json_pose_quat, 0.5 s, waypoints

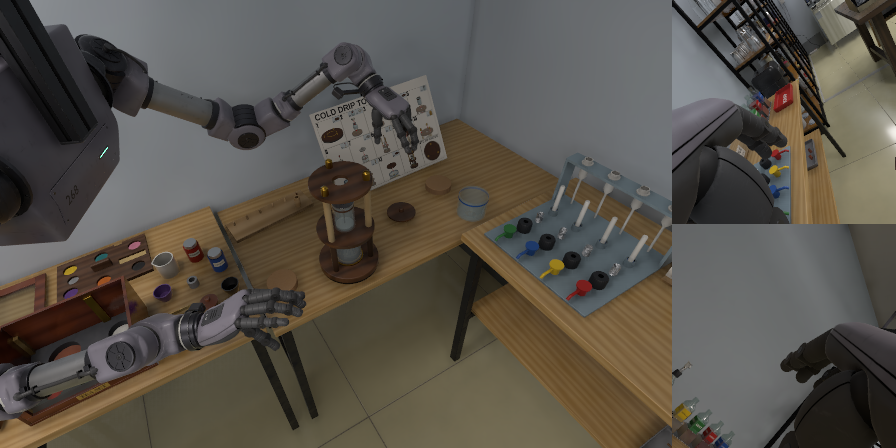R 398 -185 339, 87 -8 -49, 50 20 84, 96, tips 15 -12 123, 26 105 124, 5 106 125, -16 106 122, -40 102 103. L 641 305 366, 15 -18 -97, -62 75 -23, 96, tips 15 12 123, 26 -106 124, 5 -107 125, -11 -40 66, -27 -37 59. Base. Camera 539 -565 925, -6 72 -69, 100 -1 -10
{"right": {"position": [0.398, -0.185, 0.339], "rotation": [0.410, 0.561, 0.658, 0.291], "gripper": 0.096, "thumb": [0.015, -0.012, 0.123], "index": [0.026, 0.105, 0.124], "middle": [0.005, 0.106, 0.125], "ring": [-0.016, 0.106, 0.122], "little": [-0.040, 0.102, 0.103]}, "left": {"position": [0.641, 0.305, 0.366], "rotation": [0.038, -0.339, 0.933, -0.112], "gripper": 0.096, "thumb": [0.015, 0.012, 0.123], "index": [0.026, -0.106, 0.124], "middle": [0.005, -0.107, 0.125], "ring": [-0.011, -0.040, 0.066], "little": [-0.027, -0.037, 0.059]}, "base": [0.000, 0.000, 0.000]}

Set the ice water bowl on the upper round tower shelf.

{"right": {"position": [0.399, -0.185, 0.339], "rotation": [0.410, 0.561, 0.657, 0.291]}, "left": {"thumb": [0.015, 0.013, 0.122], "middle": [0.005, -0.106, 0.125], "little": [-0.027, -0.037, 0.060]}, "base": [0.130, 0.064, -0.128]}
